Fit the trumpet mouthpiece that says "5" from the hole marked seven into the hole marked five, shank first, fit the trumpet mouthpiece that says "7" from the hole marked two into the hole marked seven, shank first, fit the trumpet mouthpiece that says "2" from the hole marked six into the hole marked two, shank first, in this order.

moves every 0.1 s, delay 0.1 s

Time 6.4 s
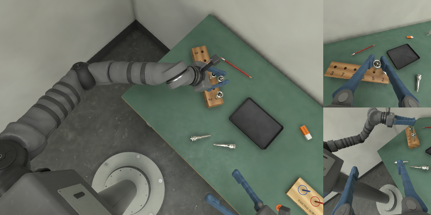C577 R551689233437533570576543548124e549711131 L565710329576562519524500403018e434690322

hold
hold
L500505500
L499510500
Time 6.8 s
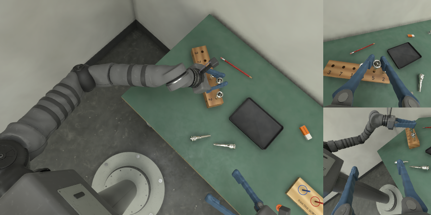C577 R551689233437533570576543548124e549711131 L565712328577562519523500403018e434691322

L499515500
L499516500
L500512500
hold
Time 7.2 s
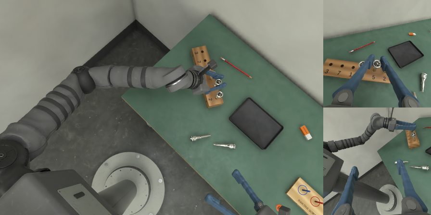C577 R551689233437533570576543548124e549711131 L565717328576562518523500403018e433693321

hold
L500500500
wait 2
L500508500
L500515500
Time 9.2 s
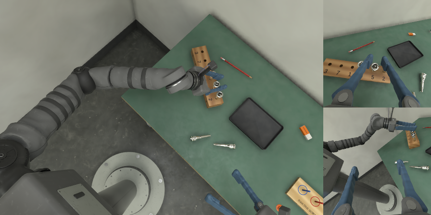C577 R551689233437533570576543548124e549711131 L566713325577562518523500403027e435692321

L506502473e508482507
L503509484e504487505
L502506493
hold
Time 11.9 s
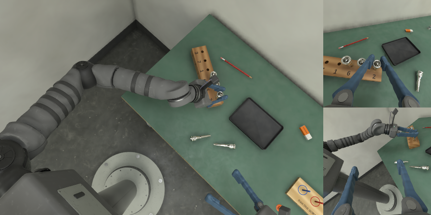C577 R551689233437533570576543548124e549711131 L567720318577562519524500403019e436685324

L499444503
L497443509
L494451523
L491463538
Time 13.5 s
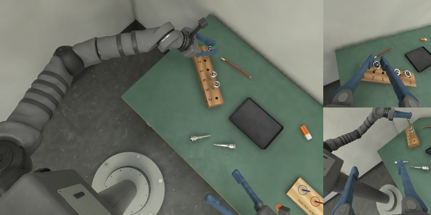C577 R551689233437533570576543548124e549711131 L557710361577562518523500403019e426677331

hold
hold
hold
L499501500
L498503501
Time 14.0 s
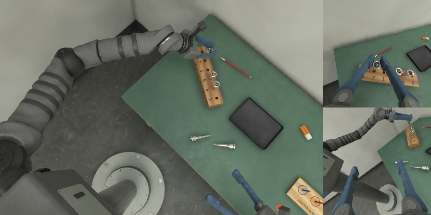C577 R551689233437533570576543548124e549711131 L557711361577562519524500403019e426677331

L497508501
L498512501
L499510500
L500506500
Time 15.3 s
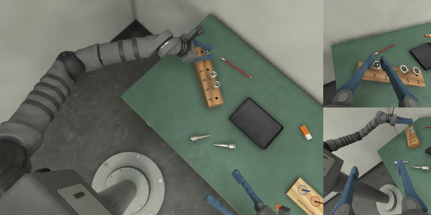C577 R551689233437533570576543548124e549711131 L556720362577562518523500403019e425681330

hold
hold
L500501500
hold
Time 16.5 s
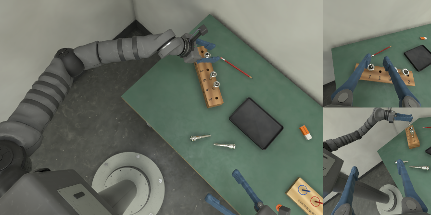C577 R551689233437533570576543548124e549711131 L559709353576562519524500403035e426678331

L512510454
L509518468
L504516483
L502509493
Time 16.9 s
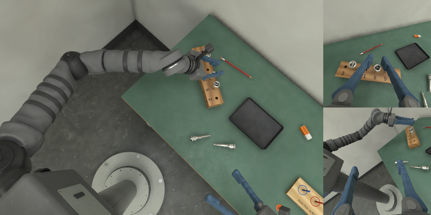C577 R551689233437533570576543548124e549711131 L562714340576562519524500403027e429681329

hold
L500501500
hold
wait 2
L500505500
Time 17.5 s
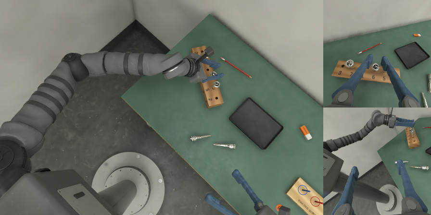C577 R551689233437533570576543548124e549711131 L562714339576562519524500403027e429681328

L500510500
L500518500
L500521500
L500520500
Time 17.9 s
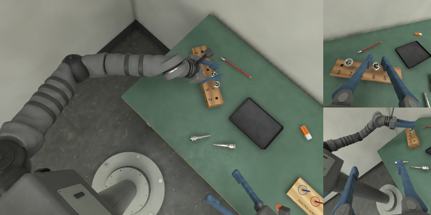C577 R551689233437533570576543548124e549711131 L562719339576562519524500403027e429684327

L500516500
L500510500
hold
hold
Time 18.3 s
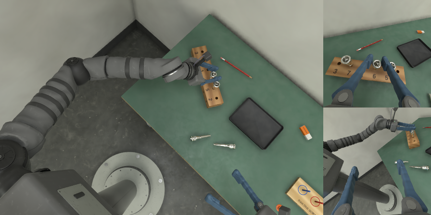C577 R551689233437533570576543548124e549711131 L562723339576562519524500403027e429686326

L500500500500500500473
hold
L500500500
hold
hold
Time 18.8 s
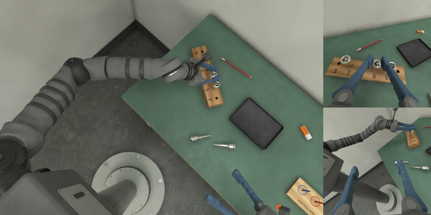C577 R551689233437533570576543548124e549711131 L562723339576562519524500403018e429686326

hold
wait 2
L500490500
L500479500
L500463500
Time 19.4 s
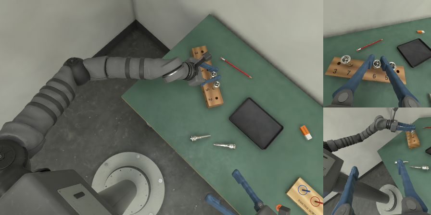C577 R551689233437533570576543548124e549711131 L562722339576562519524500403018e429685327

L500452500e502472511
L501443498
L502440493
L505448478
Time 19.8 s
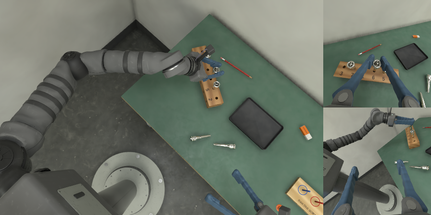C577 R551689233437533570576543548124e549711131 L562706339576562519524500403018e430675331

L509461464
L512483451
L513504447
L510528457
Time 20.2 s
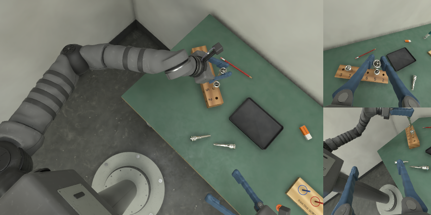C577 R551689233437533570576543548124e549711131 L565694327576562519524500403018e436671330

L507543471
L503546486
L501538495
L500523499
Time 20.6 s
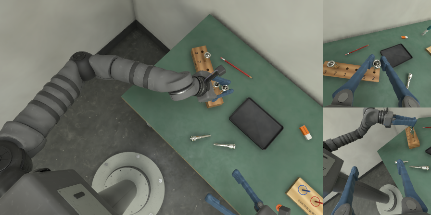C577 R551689233437533570576543548124e549711131 L567707318576562519524500403018e438680326

L500511500
hold
hold
hold
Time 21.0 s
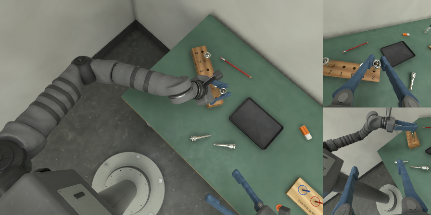C577 R551689233437533570576543548124e549711131 L567712318576562519524500403018e437681326

L500505500
L500510500
L500516500
L500516500
L500512499
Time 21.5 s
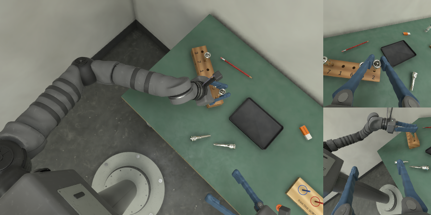C577 R551689233437533570576543548124e549711131 L567715318576562519524500403018e437684325

hold
hold
hold
L500508500
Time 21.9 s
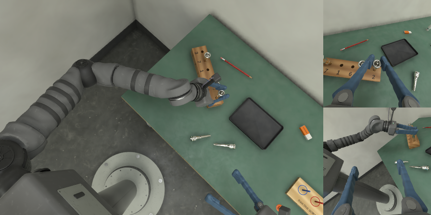C577 R551689233437533570576543548124e549711131 L567717317576562519524500403018e437685324

L500515500
L500519500
L500516500500500500510
L500510500500500500508
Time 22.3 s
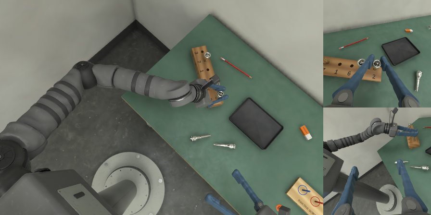C577 R551689233437533570576543548124e549711131 L567722317576562519524500403018e437687323

hold
hold
hold
hold
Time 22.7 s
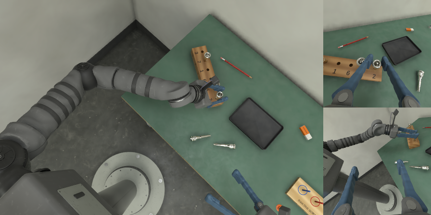C577 R551689233437533570576543548124e549711131 L567724317576562519523500403026e436688323

hold
hold
L499481500
L497462499
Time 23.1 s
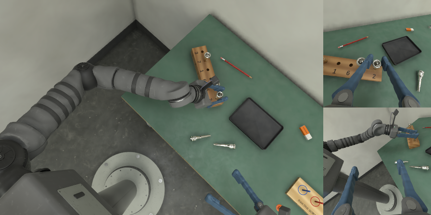C577 R551689233437533570576543548124e549711131 L567723317576562519523500403026e436688323

L487446497e494470517
L474445494499500500540e484468520
L459451491500500500540
L451458488500500500540
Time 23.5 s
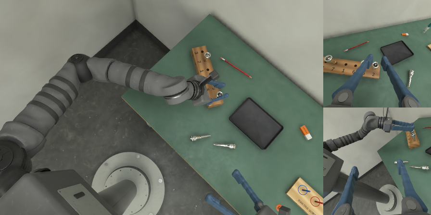C577 R551689233437533570576543548124e549711131 L560705316576562519524500403026e432678329

L452467488500500501540
L460475490499500501540
L475485494499500501540
L488493497499500500540
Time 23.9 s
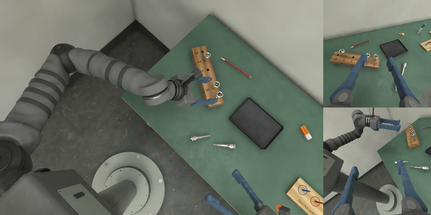C577 R551689233437533570576543548124e549711131 L546695312576562519524500403066e422673333

L497498500500500500540
L500500500500500500540
L500500500500500500532
hold
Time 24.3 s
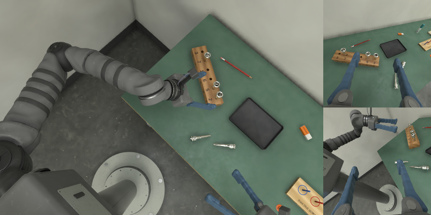C577 R551689233437533570576543548124e549711131 L546695312576562519524500403123e422672334

hold
hold
hold
hold
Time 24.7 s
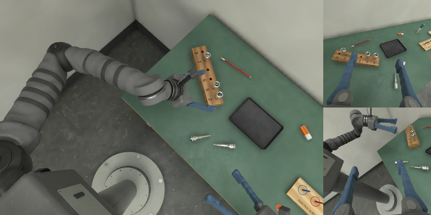C577 R551689233437533570576543548124e549711131 L546695312576562519524500403124e422672334

hold
hold
hold
hold
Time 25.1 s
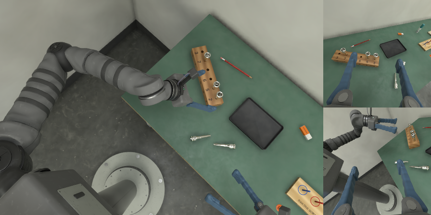C577 R551689233437533570576543548124e549711131 L546695312576562519524500403124e422672334

done
